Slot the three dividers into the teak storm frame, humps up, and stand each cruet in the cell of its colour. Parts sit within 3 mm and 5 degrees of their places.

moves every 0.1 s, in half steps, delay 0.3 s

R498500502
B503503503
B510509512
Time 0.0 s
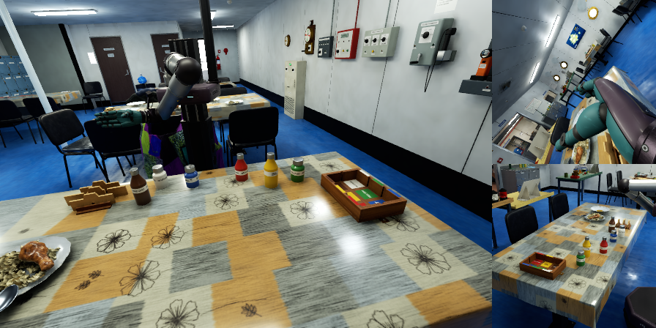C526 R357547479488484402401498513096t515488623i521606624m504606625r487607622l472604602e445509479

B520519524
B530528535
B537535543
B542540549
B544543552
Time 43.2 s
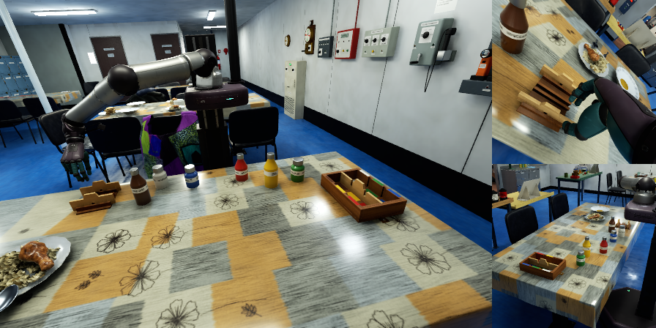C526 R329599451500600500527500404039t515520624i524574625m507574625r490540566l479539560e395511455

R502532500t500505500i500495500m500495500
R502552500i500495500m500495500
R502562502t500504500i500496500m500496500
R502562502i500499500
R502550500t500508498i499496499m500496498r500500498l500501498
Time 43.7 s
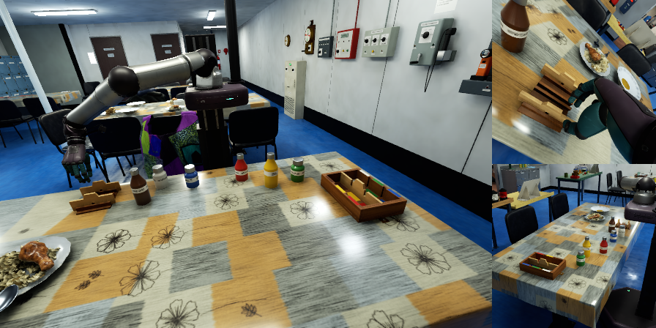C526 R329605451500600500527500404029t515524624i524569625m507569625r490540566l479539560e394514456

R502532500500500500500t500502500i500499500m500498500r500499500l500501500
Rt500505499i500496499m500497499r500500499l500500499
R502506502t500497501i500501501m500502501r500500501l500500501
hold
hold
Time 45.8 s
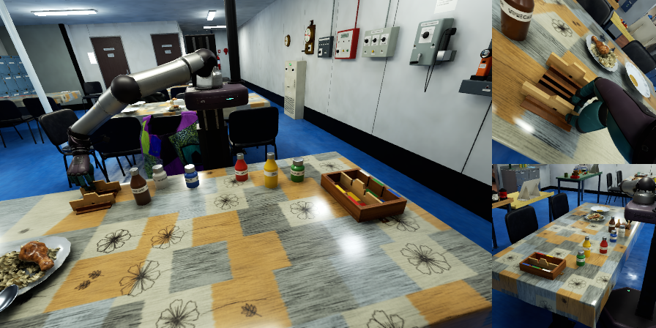C526 R329613451500600500527500404003t515536624i524554626m506555625r490540563l479540557e393519458

R500446500r500500497l500500498
R502428500
R500436502r500501497l500501498
R502460502
hold
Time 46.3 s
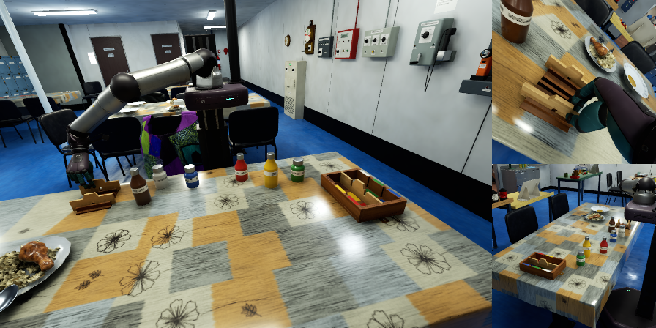C526 R329608451500600500527500404003t515536624i525554626m506554625r490540560l479540554e394515457

Rr499501499l500501498
hold
hold
R504480501r500501499
R509460498
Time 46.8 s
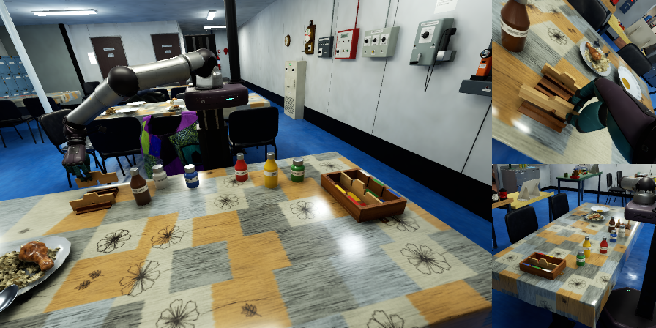C526 R329602451500600500527500404003t515536624i525553626m506554625r490541557l478541552e394512456

R526430493e527460471
R550410486e549442453
R578402478e574434440
R600406470500502498500
R620420466
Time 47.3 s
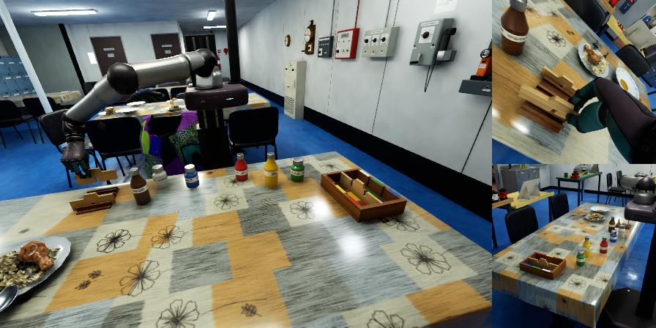C526 R331595451500600500527500404003t515536624i525553626m506554625r490542556l478541551e398507452

R630430464500502498500
R637442462500502498500
R641452462e630448454
R643460461500502498500i496489495m500493497r500501500
R645466463
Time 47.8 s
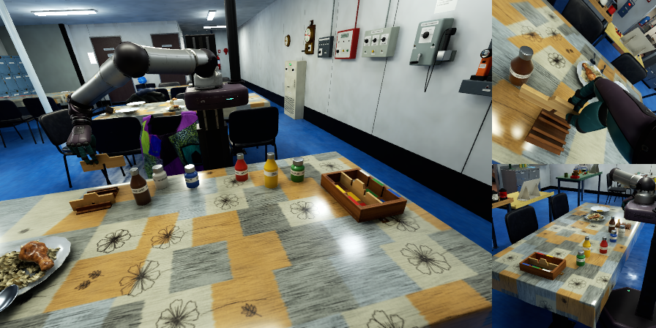C526 R352578444500600500526500403003t515536624i525553626m506554625r490542556l478541551e419492439

R647472464500502498500
R648476466e644454494
R648480466500502498500e651458503
R648482466e652460514
R648484466e654460527
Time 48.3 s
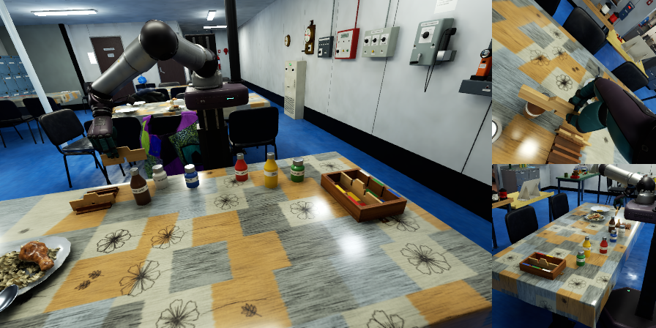C526 R384571435501600500524500403003t515536624i523553625m507555625r490543556l478541551e447482434

R650486468500502498500e651458540
R649490470e650460552
R649492470e648460566
R649496472500502498500e643462577
R649496472e637462588
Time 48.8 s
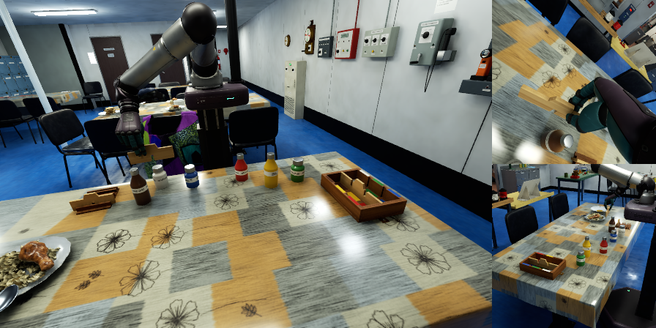C526 R410568429501600500523500403003t515536624i523553625m507555625r490543556l478541551e478474439

R649498474e628464599
R650500477498502500500e620466609
R650502477e608468615
R650502479498502500500e596472618
R649504481500502498500e581474617
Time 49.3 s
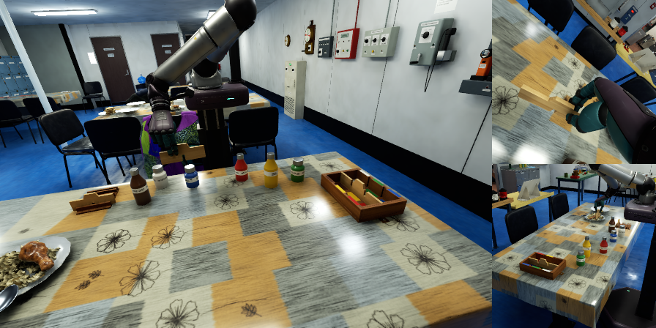C526 R440567423502600500522500402003t515536624i523553625m507555625r490543556l478541551e505467457

R649506481500502498500e570476615
R649506483e556478610
R649508482e546482602
R648508484498502500500e535484593
R650510487e525486583
